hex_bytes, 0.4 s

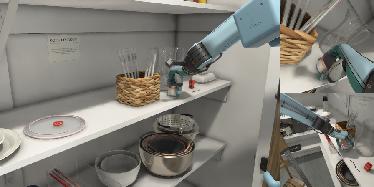R 147 262 1050, -9 95 29, -28 -30 91, 66, tips 15 6 124, 21 89 126, 4 86 125, -12 89 122, -28 94 107. Camera 1614, 0 26 97, 100 0 0

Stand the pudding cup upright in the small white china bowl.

8008008008008008009198008138028017E88008007E5801800784800802769803
